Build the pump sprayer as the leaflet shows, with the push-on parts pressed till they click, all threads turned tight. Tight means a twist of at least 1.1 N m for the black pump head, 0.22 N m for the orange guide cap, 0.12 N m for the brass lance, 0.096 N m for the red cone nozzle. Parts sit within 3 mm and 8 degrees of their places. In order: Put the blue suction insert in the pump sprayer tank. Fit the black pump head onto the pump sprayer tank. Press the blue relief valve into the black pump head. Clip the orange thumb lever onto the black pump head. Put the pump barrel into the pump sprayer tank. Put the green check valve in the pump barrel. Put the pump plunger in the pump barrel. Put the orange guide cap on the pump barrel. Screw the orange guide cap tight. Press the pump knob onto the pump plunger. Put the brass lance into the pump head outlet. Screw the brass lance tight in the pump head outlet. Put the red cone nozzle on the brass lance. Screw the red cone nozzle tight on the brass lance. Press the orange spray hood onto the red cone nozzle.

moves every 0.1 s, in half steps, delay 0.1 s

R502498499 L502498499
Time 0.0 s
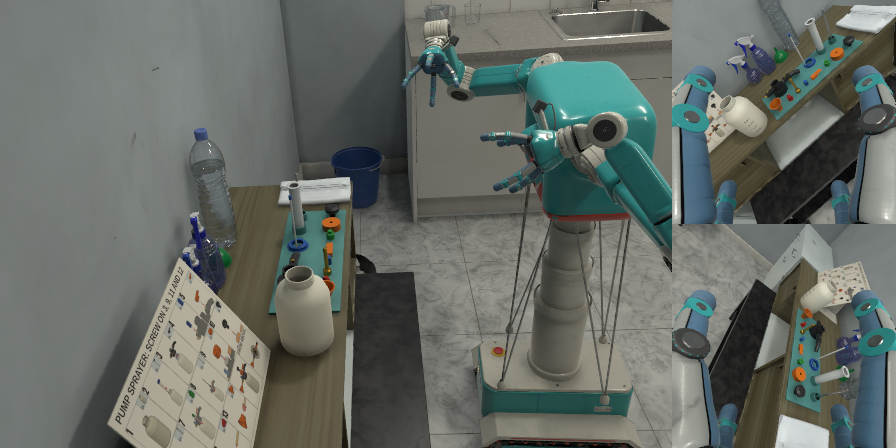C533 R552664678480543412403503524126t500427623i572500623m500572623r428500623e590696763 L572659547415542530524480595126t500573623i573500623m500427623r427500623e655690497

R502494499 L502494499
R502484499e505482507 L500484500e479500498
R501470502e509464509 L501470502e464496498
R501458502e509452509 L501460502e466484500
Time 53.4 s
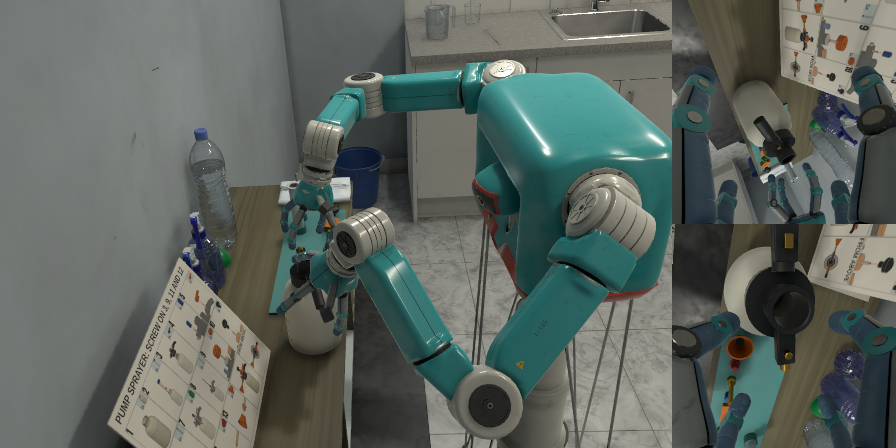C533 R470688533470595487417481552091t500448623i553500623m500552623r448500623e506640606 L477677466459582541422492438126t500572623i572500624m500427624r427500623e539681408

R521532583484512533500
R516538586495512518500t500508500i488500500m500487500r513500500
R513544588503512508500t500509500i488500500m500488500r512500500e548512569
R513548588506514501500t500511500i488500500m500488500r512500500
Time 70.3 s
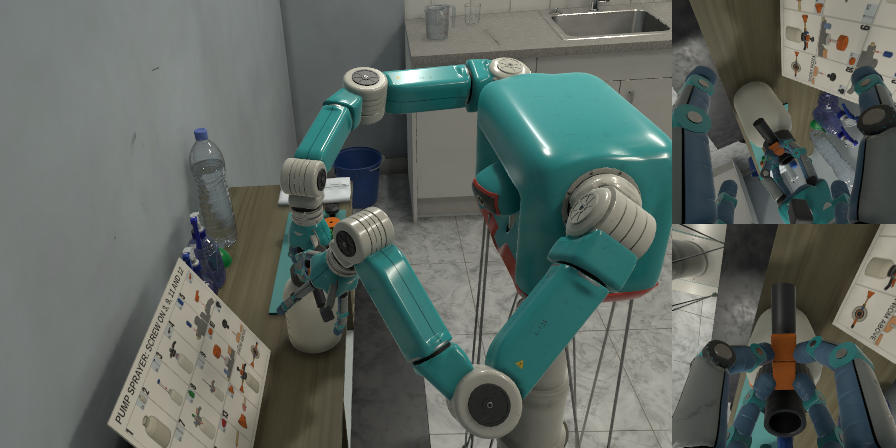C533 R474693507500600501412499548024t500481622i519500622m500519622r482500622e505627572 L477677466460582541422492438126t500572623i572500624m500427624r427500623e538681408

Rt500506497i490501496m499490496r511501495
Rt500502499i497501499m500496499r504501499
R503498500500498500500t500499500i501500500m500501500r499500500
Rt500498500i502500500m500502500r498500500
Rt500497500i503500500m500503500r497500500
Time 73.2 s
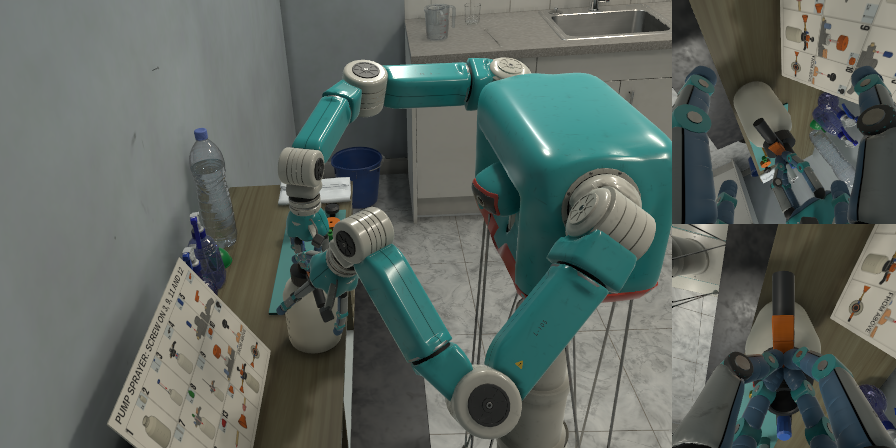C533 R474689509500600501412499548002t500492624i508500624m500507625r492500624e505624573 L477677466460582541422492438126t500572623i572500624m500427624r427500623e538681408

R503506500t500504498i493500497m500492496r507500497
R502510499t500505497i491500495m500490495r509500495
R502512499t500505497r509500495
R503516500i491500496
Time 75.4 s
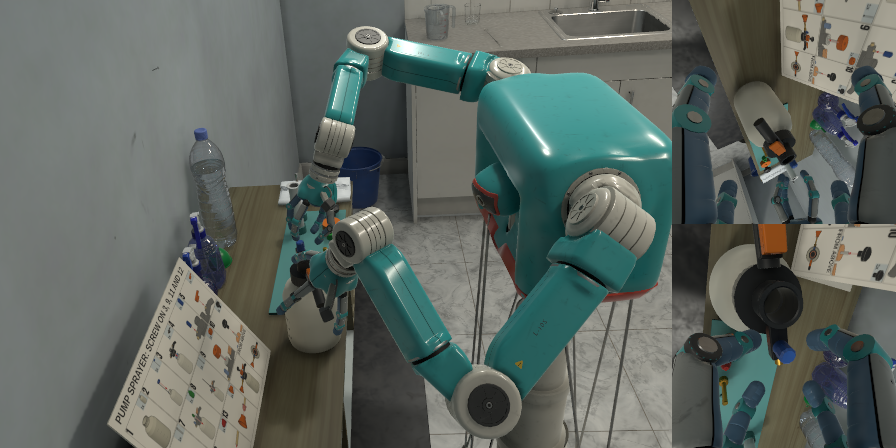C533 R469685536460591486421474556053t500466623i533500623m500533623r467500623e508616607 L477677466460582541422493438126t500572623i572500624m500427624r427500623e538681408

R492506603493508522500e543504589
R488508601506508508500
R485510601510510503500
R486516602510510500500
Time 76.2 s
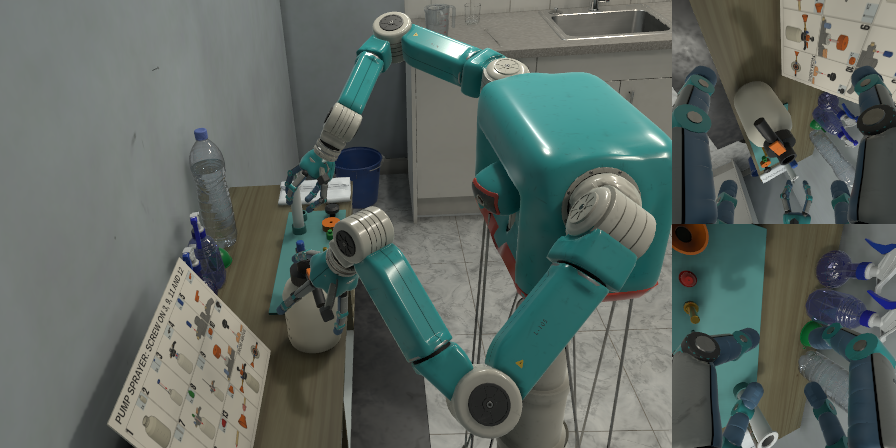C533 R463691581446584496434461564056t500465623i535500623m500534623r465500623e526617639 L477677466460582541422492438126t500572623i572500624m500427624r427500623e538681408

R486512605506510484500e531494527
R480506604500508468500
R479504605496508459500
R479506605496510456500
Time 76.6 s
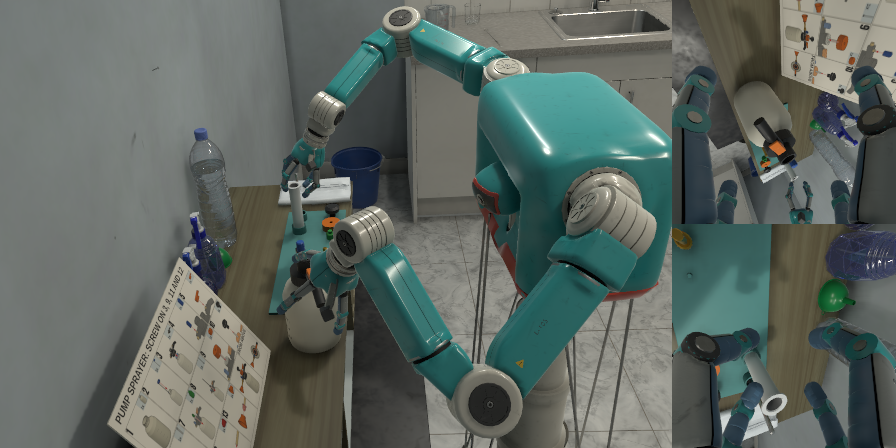C533 R460694601457590502434467567056t500465623i535500623m500534623r465500623e532616645 L477677466459582541422492438126t500572623i572500624m500427624r427500623e538681408

R480506607497510453500
R481506599498508455500
R487516572498504465500
R494526543498502480500
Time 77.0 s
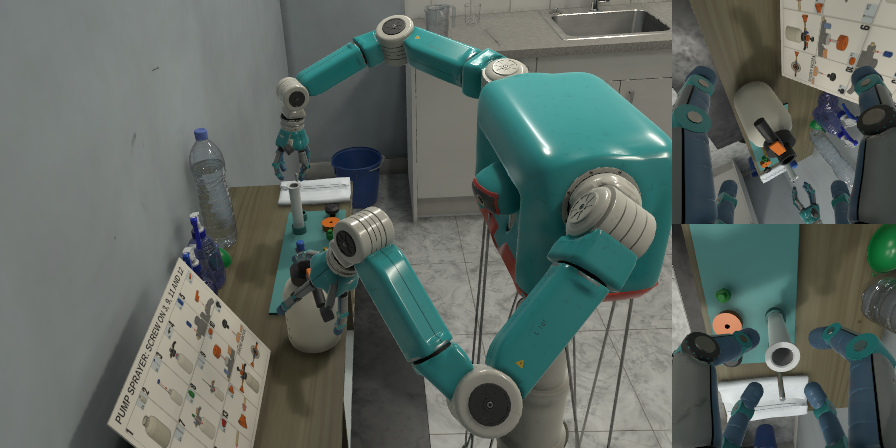C533 R456696625493600500431495573056t500465623i535500623m500534623r465500623e528620642 L477677466460582541422492438126t500572623i572500624m500427624r427500623e538681408

R499518523501502492500
hold
hold
hold
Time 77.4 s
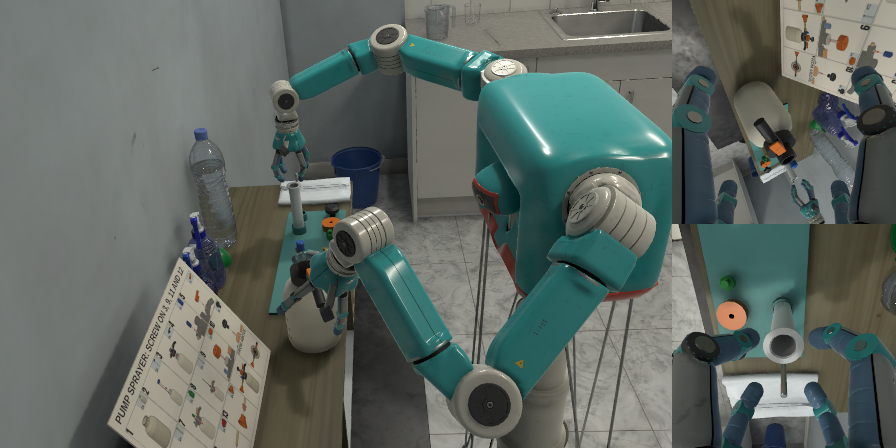C533 R456700629500600500432500573056t500465623i535500623m500534623r465500623e525625639 L477677466460582541422492438126t500572623i572500624m500427624r427500623e538681408

R502498499500500500500
hold
R502508499
R502528499
R502544499t500509500i491500500m500491500r508500500e490520492
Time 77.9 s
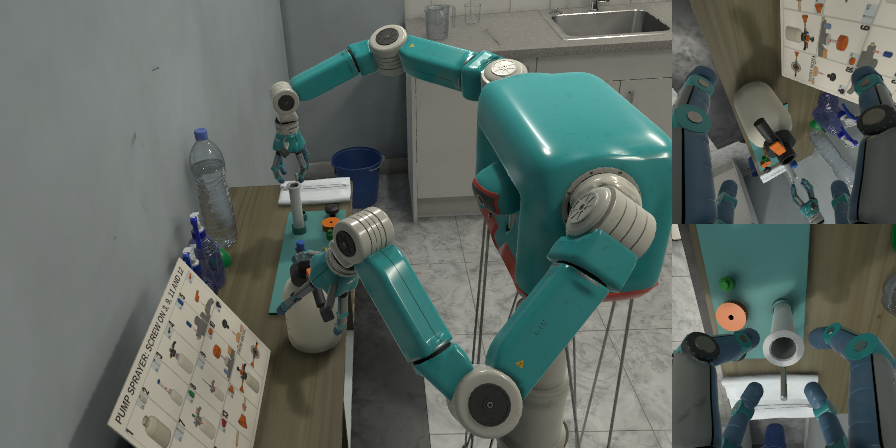C533 R456702628500600500432500573056t500465623i535500623m500534623r465500623e524625639 L477677466460582541422492438126t500572623i572500624m500427624r427500623e538681408

R500546500t500513500i488500500m500487500r512500500e491520491
R503532500t500513500i488500500m500487500r512500500
R503514500t500513500i487500500m500487500r512500500
Rt500506500i489500500m500494500r511500500
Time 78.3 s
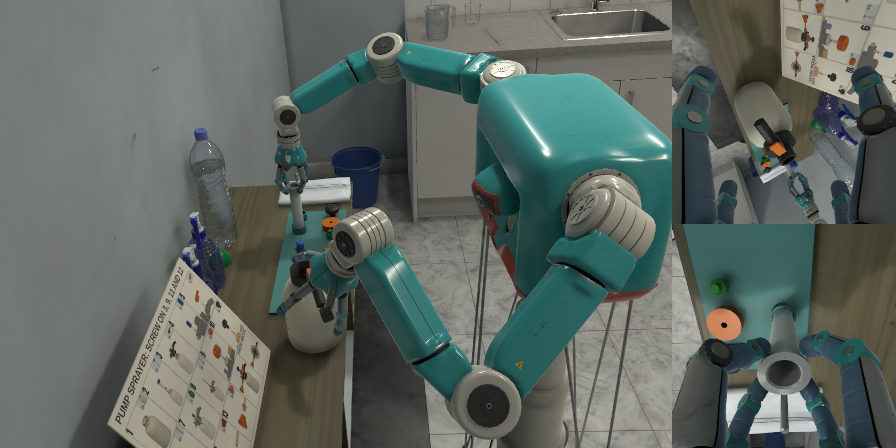C533 R456710628500600500432500573032t500478624i524500623m500523624r476500623e523629638 L477677466460582541422493438126t500572623i572500624m500427624r427500623e538681408

Rt500506500i494500500m500494500r506500500
Rt500502499i498500499m500496498
Rt500507497i491500496m500489496r507500497
R503498500t500511494i485500492m500483492r513500493
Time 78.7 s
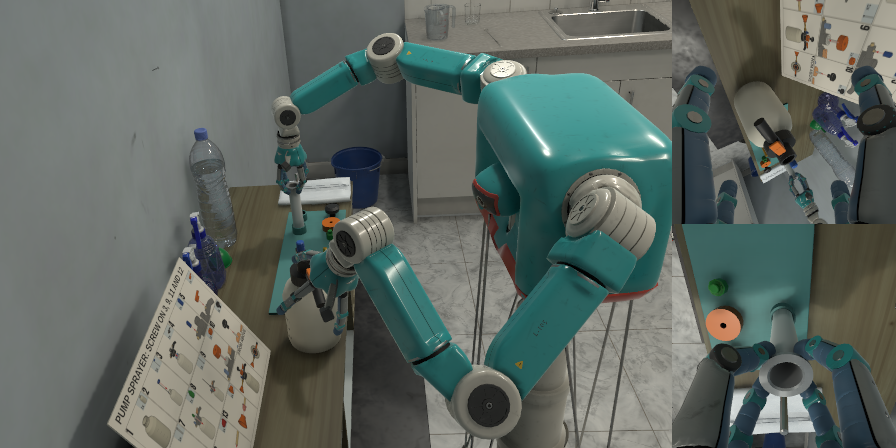C533 R455710628500600500432500573026t500481624i520500625m500521625r481500624e523629637 L477677466460582541422492438126t500572623i572500624m500427624r427500623e538681408

Rt500514493i481500490m500480490r517500491
Rm500480490
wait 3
R502468499
R502440499
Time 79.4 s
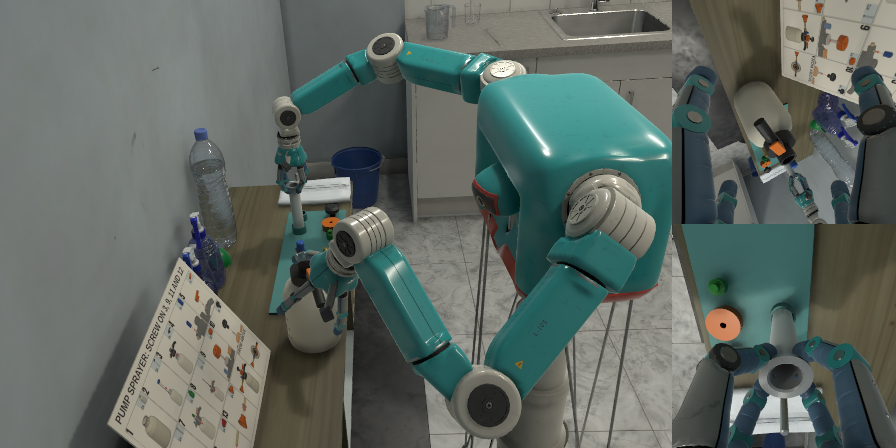C533 R456711628500600500432500573024t500483623i519500623m500520624r482500623e523629638 L477677466460582541422492438126t500572623i572500624m500427624r427500623e538681408

R503424498
R504420492
R504418478500498500500
R507418461500496500500e508456497
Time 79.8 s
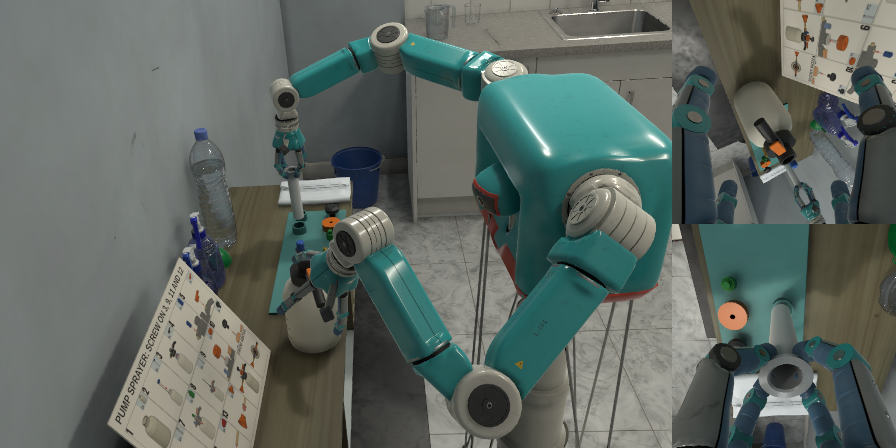C533 R456699628500600500432500573023t500483623i519500623m500520624r482500623e525623639 L477677466460582541422492438126t500572623i572500624m500427624r427500623e538681408

R511422439499494498500e502454489
R513424420499492498500
R512426413500492500500
R512426413500492500500
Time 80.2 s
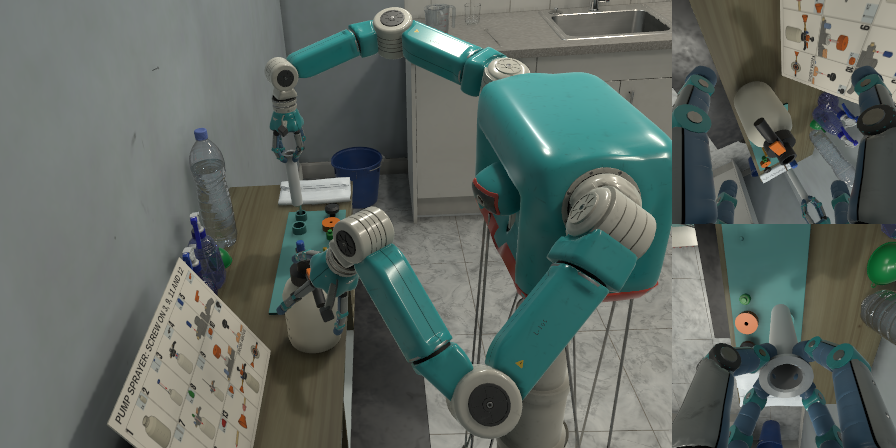C533 R457680615500600500429500570023t500483623i519500623m500520624r482500623e526613637 L477677466460582541422492438126t500572623i572500624m500427624r427500623e538681408

R512426413500492500500
R514428412500492500500
R513430410499492498500e486464459
R513430410499492498500
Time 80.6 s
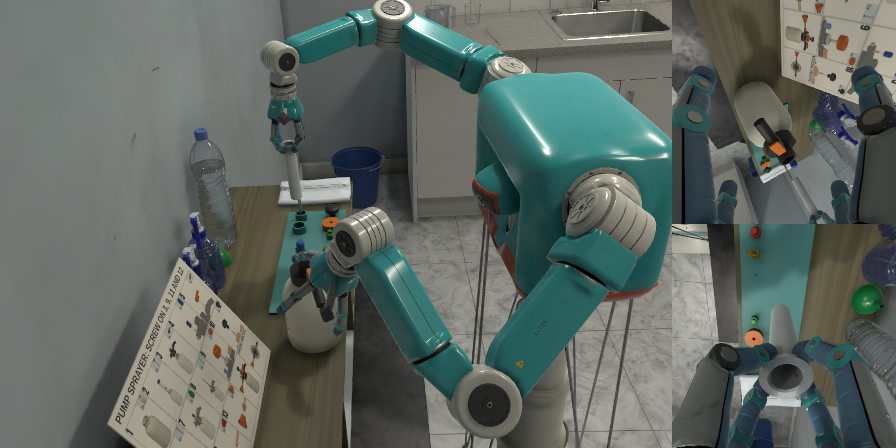C533 R460664597500600500425499566023t500483623i519500623m500520624r482500623e524606632 L477677466460582541422492438126t500572623i572500624m500427624r427500623e538681408

R513430410500492500500
R512432409500492500500
R513434408500494500500
R514438405500494500500e485468437
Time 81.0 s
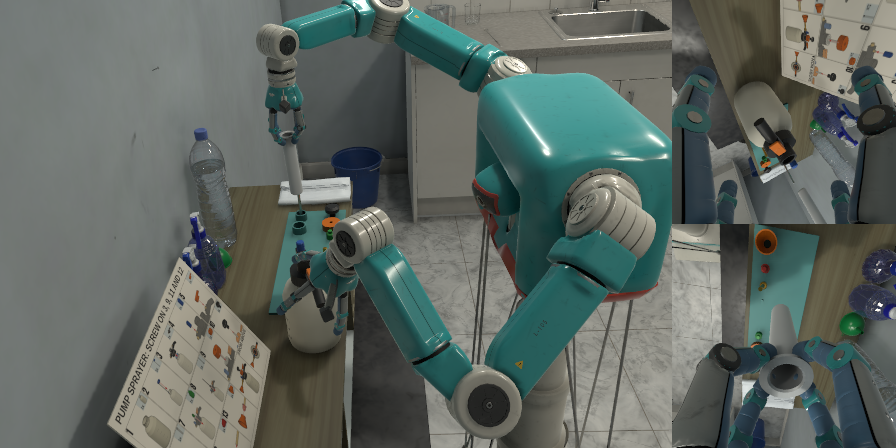C533 R462650577500600500421500561023t500483623i519500623m500520624r482500623e520599621 L477677466460582541422492438126t500572623i572500624m500427624r427500623e538681408

R515452399500492500500e483474431
R515470396500490500500e482484429
R516496394498490501500e479496429
R515518392498490501500e479506429
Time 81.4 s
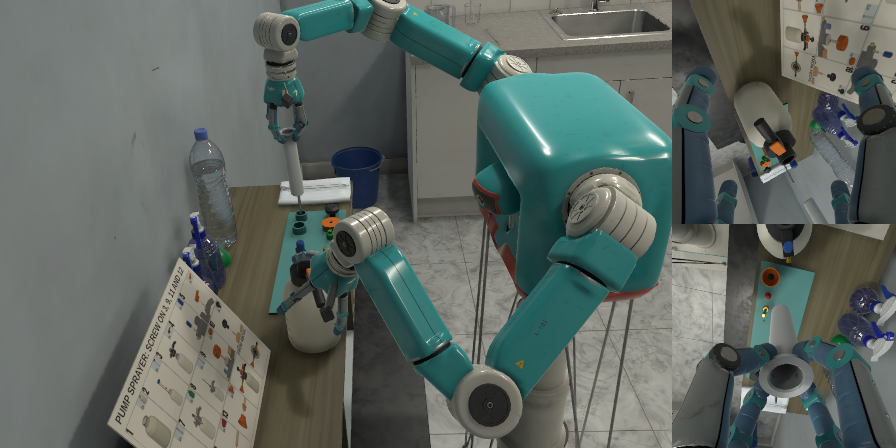C533 R465640555500600500417500556023t500483623i519500623m500520624r482500623e516594606 L477677466460582541422492438126t500572623i572500624m500427624r427500623e538681408

R514538398500490500500e479516429
R514548405500490500500e480522433
R511548419498492501500e483522441
R510538434498494501500
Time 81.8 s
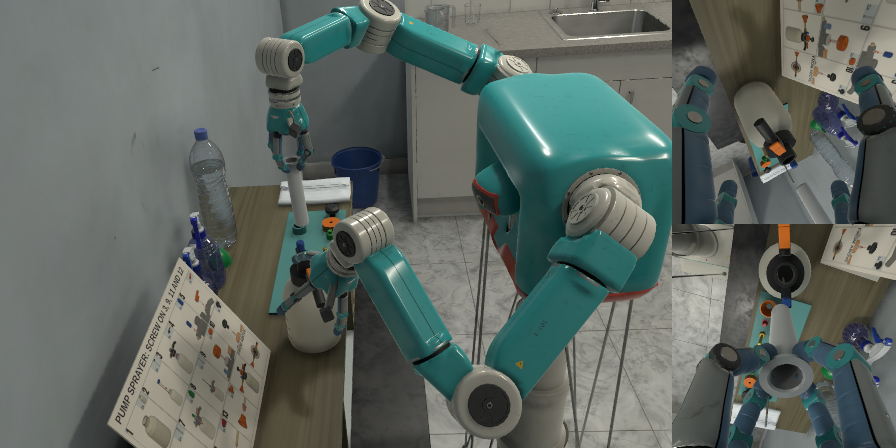C533 R468648533500600500413500550023t500483623i519500623m500520624r482500623e512597591 L477677466460582541422492438126t500572623i572500624m500427624r427500623e538681408

R508520463500496500500
hold
hold
R501496502t500512494i483501491m501480490r516501491
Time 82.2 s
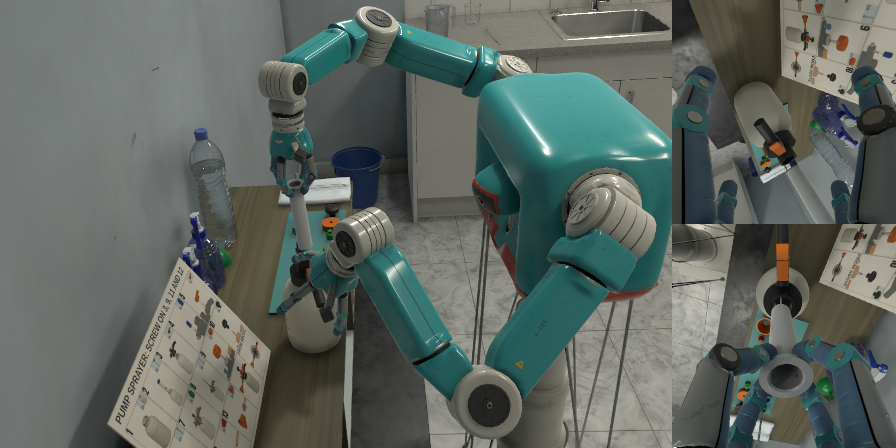C533 R469653524500600500412500547023t500483623i519500623m500520624r482500623e511599584 L477677466460582541422492438126t500572623i572500624m500427624r427500623e538681408

hold
R503498498
R510506493500500507500
R515514490501500512500
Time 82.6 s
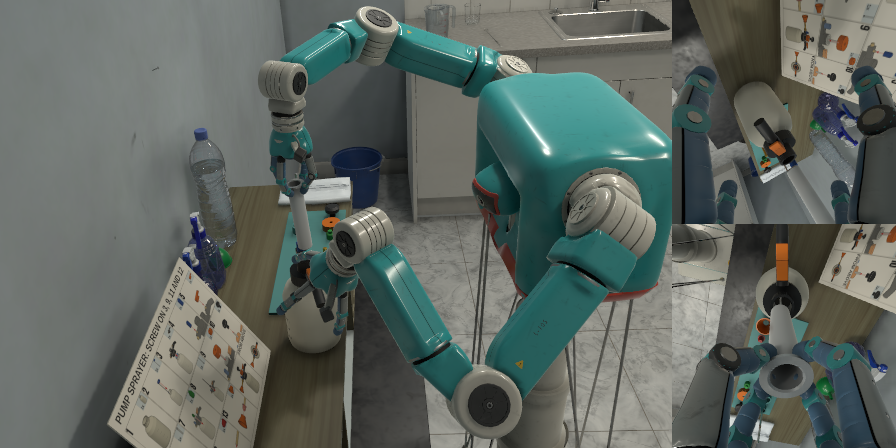C533 R469653524500600500412500547023t500483623i518500623m500520624r482500623e511599584 L477677466460582541422492438126t500572623i572500624m500427624r427500623e538681408

R511514492501500509500t500512495i483501492m501480490r516501492
R505510497i483501492m501480490r516501492
R501508502i483501492m501480490r516501492
R501508502i483501492m501480490r516501492
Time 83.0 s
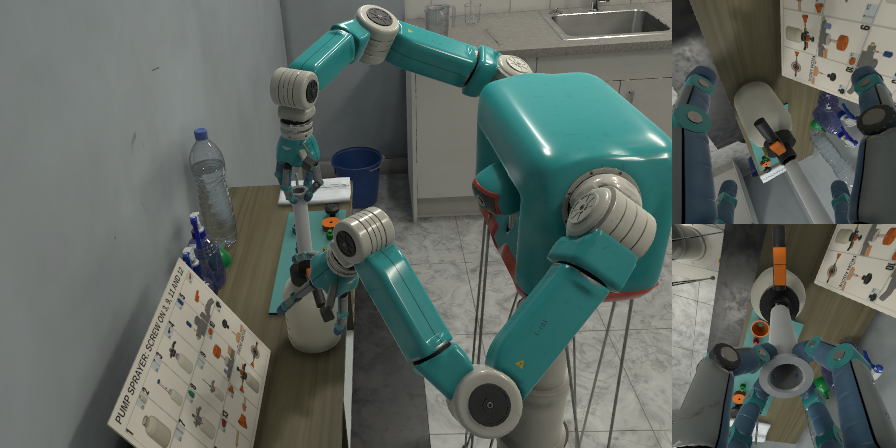C533 R470656522494600501412495547023t500483623i519500623m500520624r482500623e511599584 L478677466460582541422492438126t500572623i572500624m500427624r427500623e538681408

R503510500i483501492m501480490r516501492
R504512499i483501492m501480490r516501492
R503506500t500510495i485501493m501483491r514501493
Ri485501493m502483491r514501493
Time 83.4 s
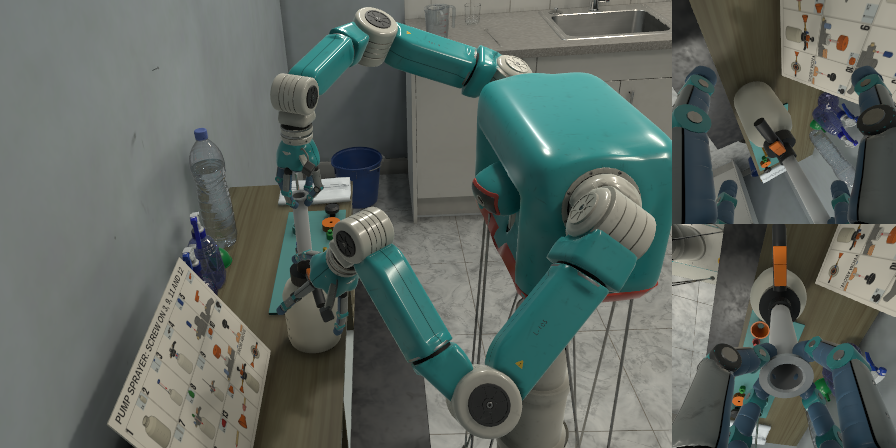C533 R470659522494600501412495547023t500483623i519500623m500520624r482500623e510600585 L477677466460582541422492438126t500572623i572500624m500427624r427500623e538681408

Ri485501493m502483492r514501494
Ri485501493m502482492r514501494
R503500500i485501493m502482491r514501493
R503520500i485501493m502482491r514501493
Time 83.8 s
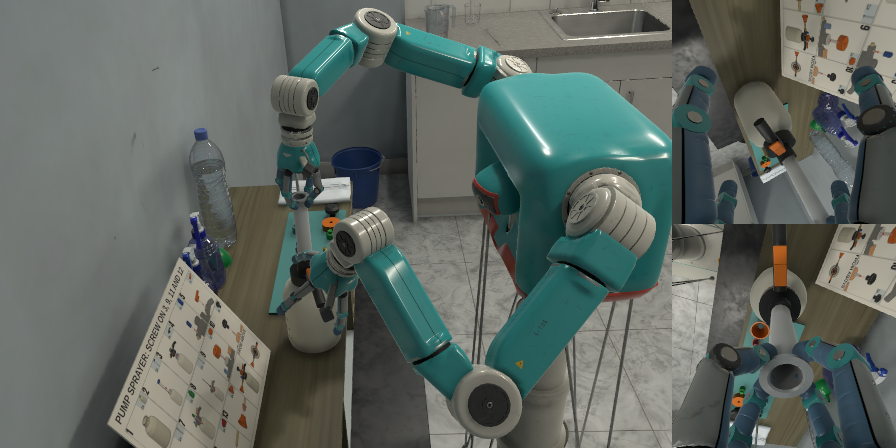C533 R470660522494600501412495547023t500483623i519500623m500520624r482500623e510600585 L477677466460582541422492438126t500572623i572500624m500427624r427500623e538681408

R503544500i485501493m502482491r514501493
R501558502i485501493m502482491r514501493
R502564499i485501493m502482491r514501493e489526495
R502564499i485501493m502482491r514501493
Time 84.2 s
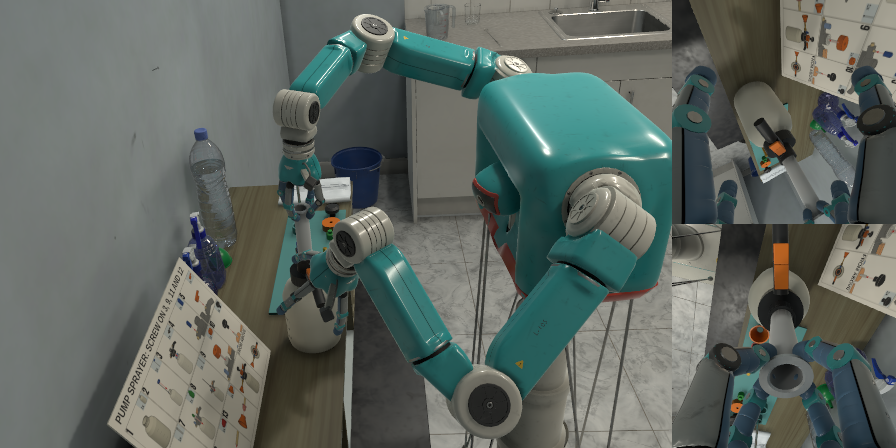C533 R470668522494600501412495547023t500483623i519500623m500520624r482500623e509605585 L477677466460582541422492438126t500572623i572500624m500427624r427500623e538681408

R503564500i485501493m502482491r514501493
R504560502i485501493m502482492r514501494
R503554500i485501493m502482492r514501494
R502540499i485502493m502482492r514502494
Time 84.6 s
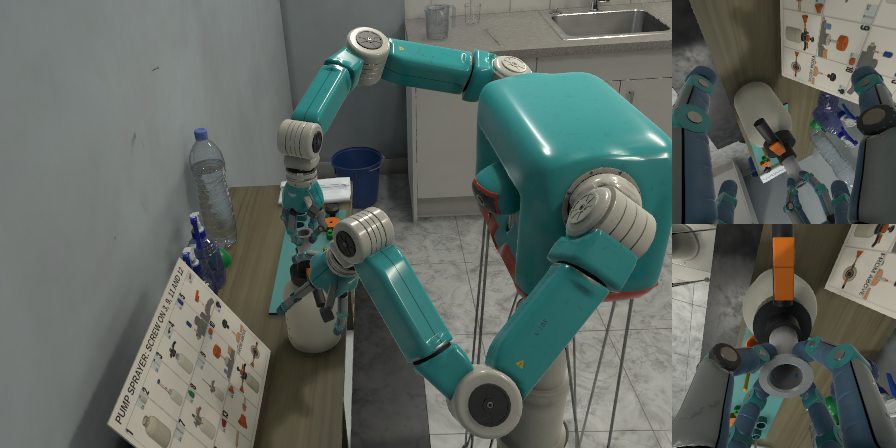C533 R470683522494600501412495547023t500483623i519500623m500520624r482500623e506611585 L477677466460582541422492438126t500572623i572500624m500427624r427500623e538681408

R503528500i485502493m502482491r514502493
R501512502i485502493m502482491r514502493
Ri485502493m502482491r514502493
Ri485502493m502482491r514502493
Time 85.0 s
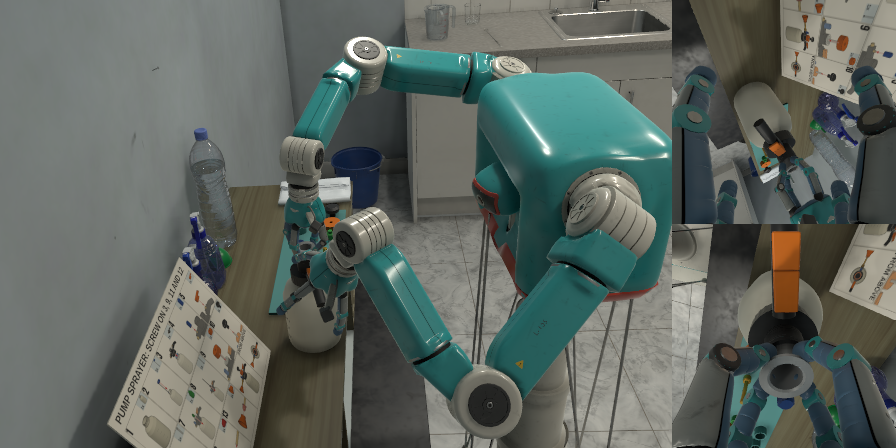C533 R470690522494600501412495547023t500483623i519500623m500520624r482500623e505615584 L477677466460582541422492438126t500572623i572500624m500427624r427500623e538681408

R503498500i485502493m502482492r514502494
Rt500508497i488501495m501486494r510501496
Rt500503499i496500498m501495498r504500498
R503496500502498499500t500499500i501500500m500501500r499500500
Rt500498500i502500500m500502500r498500500
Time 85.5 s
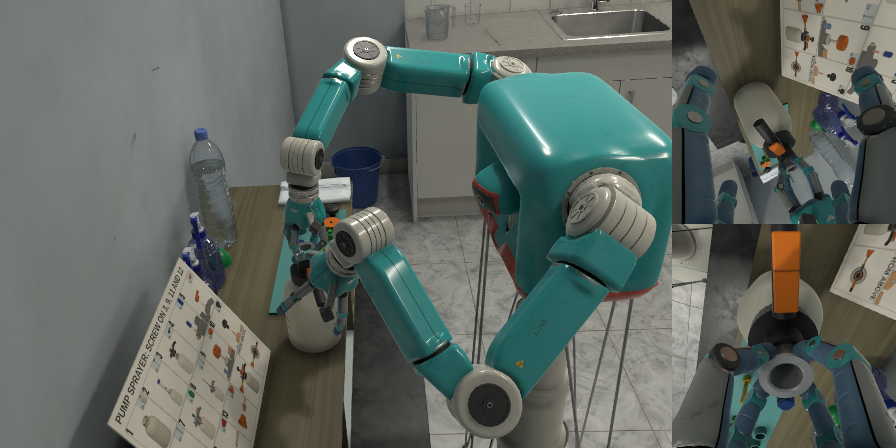C533 R470690522494600501412495547024t500482624i519500623m500520624r482500623e505615584 L477677466460582541422492438126t500572623i572500624m500427624r427500623e538681408

Rt500497500i503500500m500503500r497500500
Rt500496500i504500500m500504500r496500500
Rt500488499i511500499m500510499r488500500
Rt500485499i514500499m500513499r486500500
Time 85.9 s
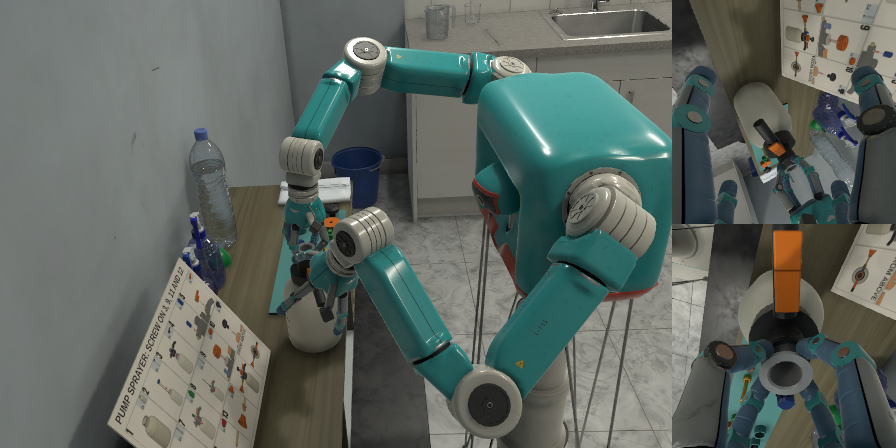C533 R470690522495600501412495546031t500479624i522500623m500523624r478500623e505615584 L477677466460582541422492438126t500572623i572500624m500427624r427500623e538681408

Ri511500500
Rm500506500
R501494502t500498500
R503476508
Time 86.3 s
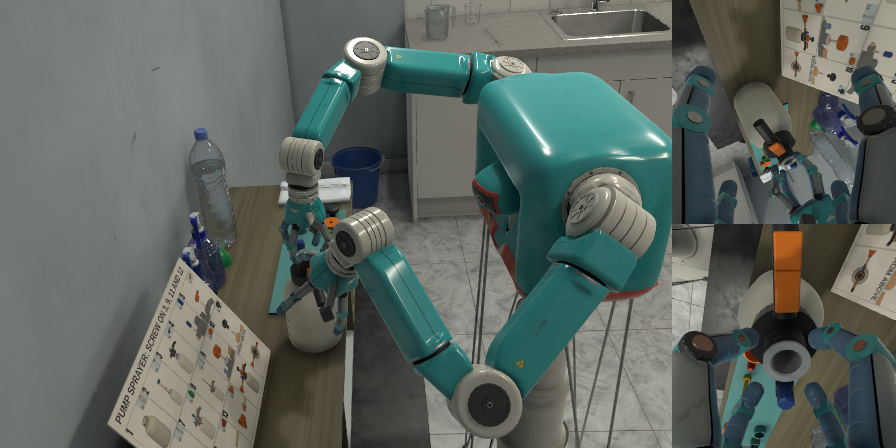C533 R470690522495600501412495546057t500464623i535500623m500535623r465500623e505615584 L477677466460582541422492438126t500572623i572500624m500427624r427500623e538681408

R505458518500502500500e508470519
R508464550500506500500e509468545
R511480582499510498500t500504500i495500500m500495500r504500500e512476577
R510494601498512497500r505500500e515486592
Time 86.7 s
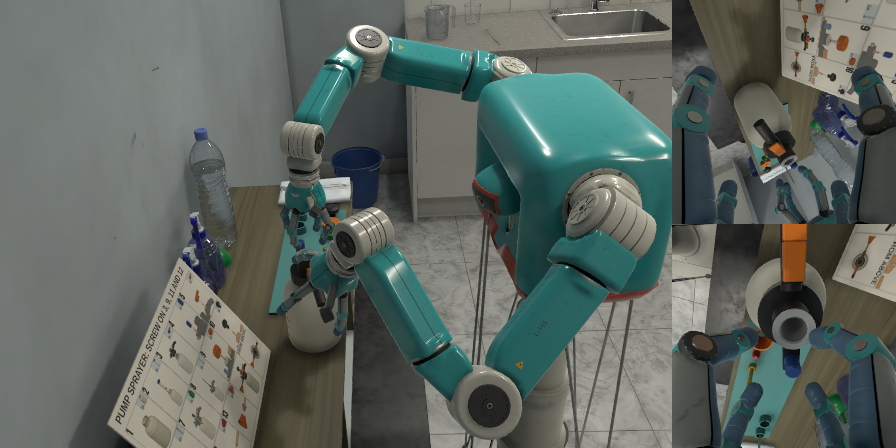C533 R471684527495600502412495548058t500464623i535500623m500535623r465500623e507610589 L477677466460582541422493438126t500572623i572500624m500427624r427500623e538681408

R509502604498512497500t500504500i495500500m500494500r505500500e520492591
R511512602499512498500t500504500i495500500m500494500r505500500
R510526598500510500500t500504500i496500500r505500500
R509540594500508497500t500504500
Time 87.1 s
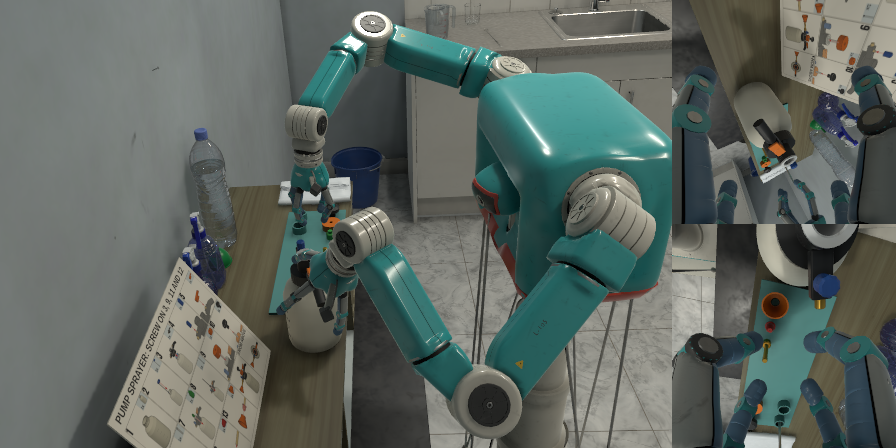C533 R473685552496600500418497556046t500470623i529500623m500529623r470500623e511608609 L477677466460582541422492438126t500572623i572500624m500427624r427500623e538681408

R510552591500508497500t500503499i495500498m500494498r505500498
R508556587499508498500t500502500i499500500m500499500r501500500e522522556
R508556585500508500500t500503499i494500498m500495498r505500498
R508558585500508500500t500500501i501500501m500502501r499500501
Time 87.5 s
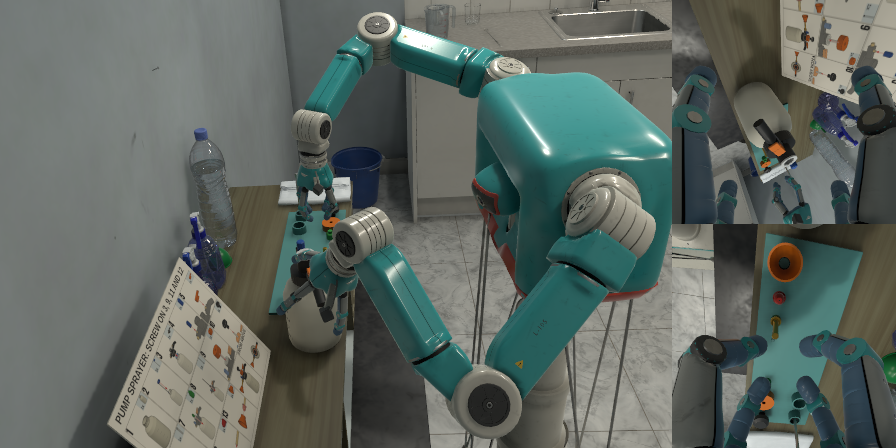C533 R474697572498600500421498561038t500473622i526500623m500525623r474500622e516613623 L477677466460582541422492438126t500572623i572500624m500427624r427500623e538681408

R509558586500508500500
R509558589500508497500m500503501
R508556587500508497500
R508554587500510500500e524522534
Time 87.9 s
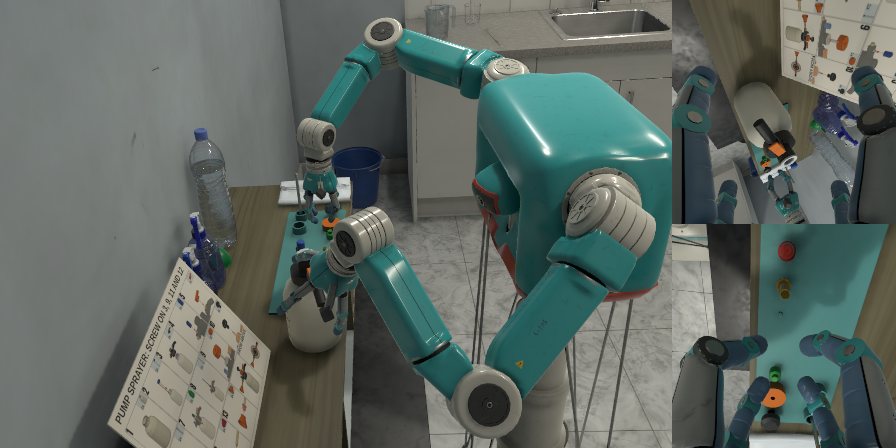C533 R475709588499600500424499565039t500473623i526500623m500526623r474500623e521619633 L477677466460582541422492438126t500572623i572500624m500427624r427500623e538681408

R509554589500510500500
R509552589500510500500
R507552583500510500500
R505550563500508500500
